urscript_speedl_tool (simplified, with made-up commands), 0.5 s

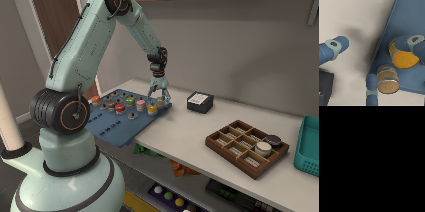R -22 497 920, 1 100 0, -67 0 75, 68, tips 0 -42 146, 36 21 146, -36 21 146. Base. Camera 605, -3 49 87, 100 6 0

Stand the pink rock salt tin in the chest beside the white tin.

speedl(in_tool([0.034, 0.225, 0.008, 0.01, 0.00, 0.04]), a=5)
rq_move(133)
set_thumb([0.000, 0.000, 0.000])
set_index([0.000, 0.000, 0.000])
set_middle([0.000, 0.000, 0.000])
set_base([0.000, 0.000, 0.000])
